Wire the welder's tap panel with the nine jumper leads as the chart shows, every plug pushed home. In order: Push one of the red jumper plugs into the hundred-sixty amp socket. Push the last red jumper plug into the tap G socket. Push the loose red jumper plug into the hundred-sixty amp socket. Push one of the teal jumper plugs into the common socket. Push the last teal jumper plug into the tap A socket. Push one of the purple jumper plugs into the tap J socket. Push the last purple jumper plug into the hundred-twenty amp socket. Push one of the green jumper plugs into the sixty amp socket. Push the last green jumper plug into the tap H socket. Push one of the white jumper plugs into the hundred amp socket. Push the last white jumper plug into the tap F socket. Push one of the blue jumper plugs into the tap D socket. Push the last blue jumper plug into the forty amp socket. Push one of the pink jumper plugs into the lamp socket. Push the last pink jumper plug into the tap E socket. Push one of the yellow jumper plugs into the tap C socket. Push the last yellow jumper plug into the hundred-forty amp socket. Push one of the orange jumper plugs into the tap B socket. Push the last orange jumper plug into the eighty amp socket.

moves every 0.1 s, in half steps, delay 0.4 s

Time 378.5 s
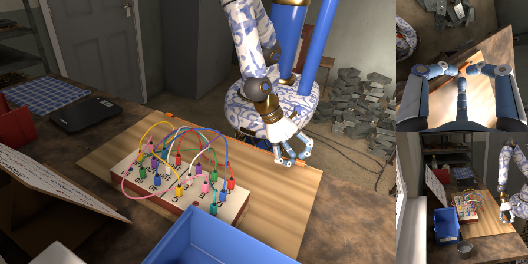C536 R578624390556580477504470405018t500483633i515508633m485508633e521505443

hold
Rt500505500i495497500m503497501
hold
hold
Rt500504500i499500499m504497500
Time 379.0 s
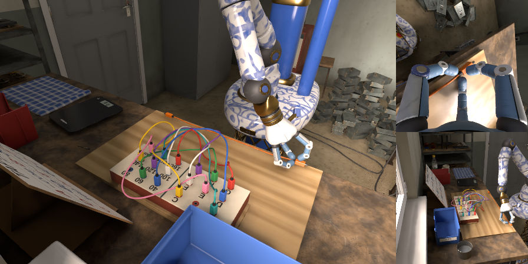C536 R578625390555580477504470405017t500483633i515508633m486509632e520506443

Rt500504500m505497499
R500502500502500500500t500504500m502499500
Rt500502498i495497497m504497497
Rt500503497i493496497m505496496
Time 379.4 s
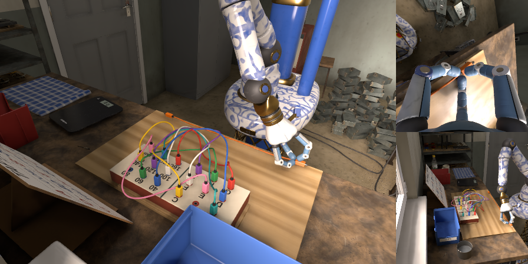C536 R578625390555580477504470405009t500488633i512507633m489506633e520506443

hold
hold
R502492500i495497498
R500482500
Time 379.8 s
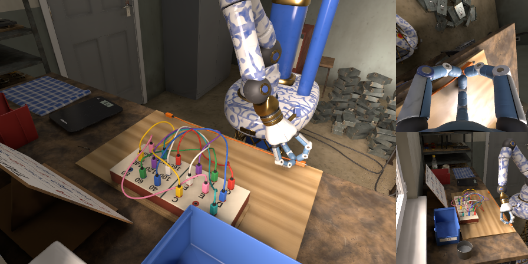C536 R578625390555580477503471404007t500489633i510506632m490506633e520505442

R498464498t500504497m506496496
R490446494502502502500t500504498i497498499m506496496
R474430484504506508500
R458420474506508512500t500505497i497498498m507495495
R446414466510510514500t500506496i496497497m508494494
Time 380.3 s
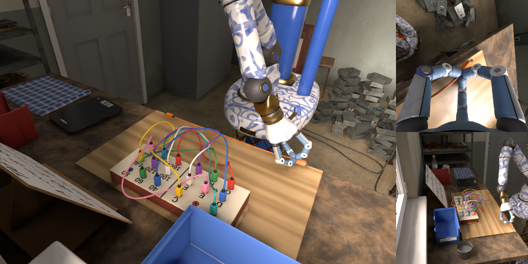C536 R577622390555580478504471404003t500490632i506504630m492506633e525502445

R436412462512510516500t500507496i495497496m509493493
R428416458512512518500t500508495i494497496m510493492
R420426454512512518500
R412440450512512518500
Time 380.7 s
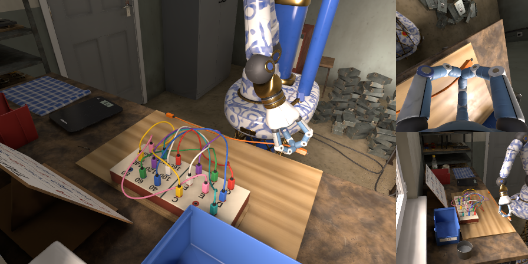C536 R570606386548585478501474403001t500490632i506503630m492506633e543491455

R404456446512512518500i493496495
R400474444512510518500
R396486442510510518500
R394494442510512516500
